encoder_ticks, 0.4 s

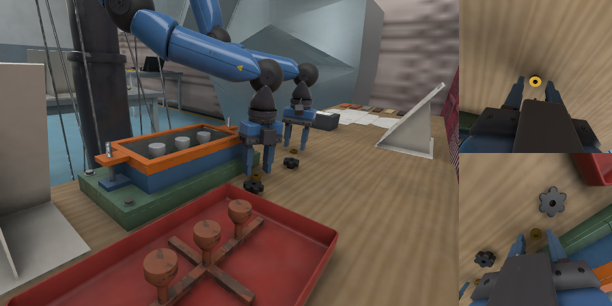R joints -31 27 47 0 -74 65, 509 35 30, 1 0 -100, -57 -82 0, 45. L joints 11 15 66 0 -81 84, 512 295 31, 0 0 -100, 100 9 0, 45. Torso joints 816. Base. Camera 754 -464 279, -52 78 -36, 82 57 5
1701,2359,2583,2044,1205,2793,45,2168,2220,2801,2050,1126,3009,45,816,0,0,2048

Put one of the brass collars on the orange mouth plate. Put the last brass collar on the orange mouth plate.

1702,2380,2512,2047,1250,2791,45,2165,2230,2754,2044,1160,3013,45,816,0,0,2048
